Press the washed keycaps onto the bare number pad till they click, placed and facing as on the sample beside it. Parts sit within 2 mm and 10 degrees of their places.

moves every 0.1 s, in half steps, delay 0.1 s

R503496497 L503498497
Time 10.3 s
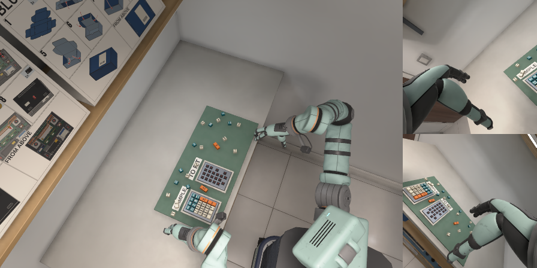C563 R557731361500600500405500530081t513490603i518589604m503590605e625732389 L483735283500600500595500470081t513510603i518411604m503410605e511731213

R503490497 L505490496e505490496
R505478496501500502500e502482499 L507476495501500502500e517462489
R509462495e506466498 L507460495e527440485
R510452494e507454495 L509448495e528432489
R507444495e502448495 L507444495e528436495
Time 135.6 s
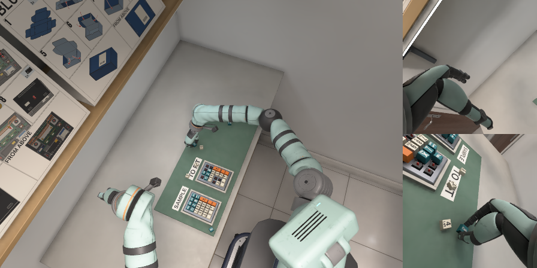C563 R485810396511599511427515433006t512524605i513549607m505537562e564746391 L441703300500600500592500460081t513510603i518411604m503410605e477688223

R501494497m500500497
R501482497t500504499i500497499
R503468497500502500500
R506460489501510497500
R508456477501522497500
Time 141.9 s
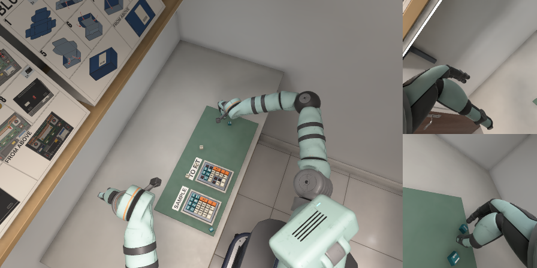C563 R521804436500600498470502595018t513518605i513561605m506537562e593725395 L441703300500600500592500460081t513510603i518411604m503410605e477689223

R505516519504508500500e484516502
Re492508501
hold
hold
R499510496t500503500i500497500
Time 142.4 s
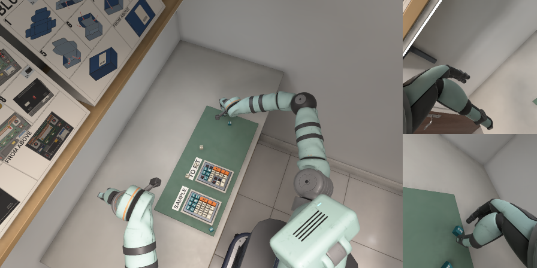C563 R521806439500600500473500596018t513518605i513561605m506537562e591727396 L441703300500600500592500460081t513510603i518411604m503410605e477688223

R497522499500498500500t500505500i500495500
R499516498t500505500i500495500
R500506496t500505500i500495500
R500500496t500505500i500495500
Rt500504500i500495500
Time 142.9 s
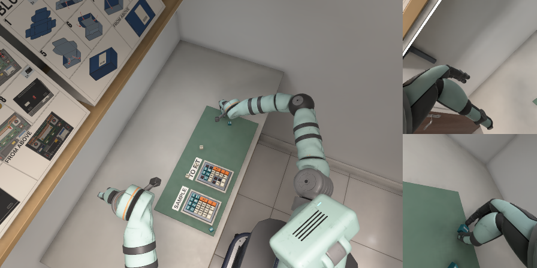C563 R521810439500600500472500596009t513525605i513554605m506537562e590729396 L441703300500600500592500460081t513510603i518411604m503410605e477688223

R501496497t500505500i500495500
Rt500505500i501494500
Rt500504499i501496499
R501492497m500500498
R501482497m500500497
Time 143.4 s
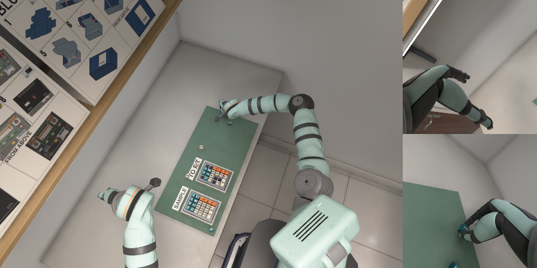C563 R521810439500600500472500596005t513527605i513551606m506537562e590729396 L441703300500600500592500460081t513510603i518411604m503410605e477688223

R501470497500498500500
R500460489500490500500
R497456482500476500500
R493460471500456500500
R490468459500438500500
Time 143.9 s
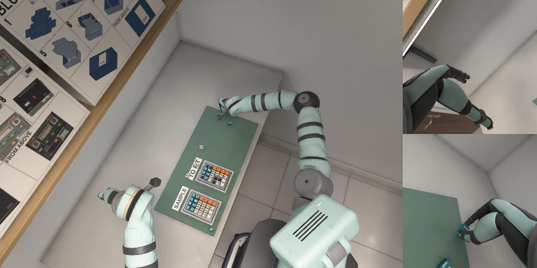C563 R520801436500600500454500589005t513527605i513551606m506537559e595723395 L441703300500600500592500460081t513510603i518411604m503410605e477688223

R488482453500428500500
R488492453498424501500
R487496451498422501500
R487498449498422501500
R489498449498422501500
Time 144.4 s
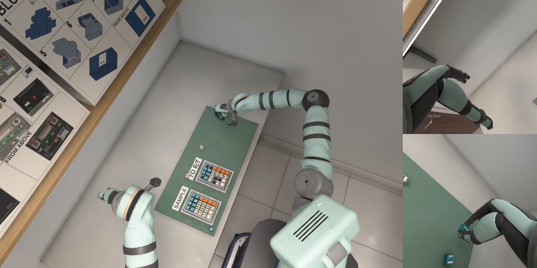C563 R516799423501600500407501536005t513527605i513551606m506537559e600721394 L441703300500600500592500460081t513510603i518411604m503410605e477688223

R487496451501422502500
R487496449499422503500
R487498449498424501500
R487498449498422501500
R487496449500422500500e462534506
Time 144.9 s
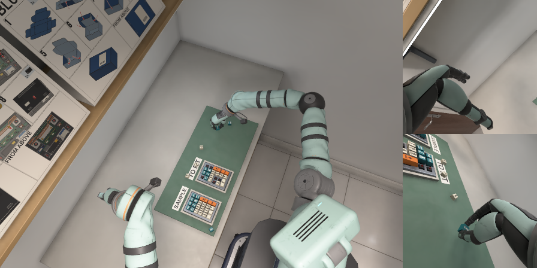C563 R513799410500600500407500464005t513527605i513551606m506537559e596728395 L441703300500600500592500460081t513510603i518411604m503410605e477688223

R487496449500424500500e455530505
R487496451500424500500e449532502
R487496451500424500500e440526500
R489498450500424500500
R489496450500424500500
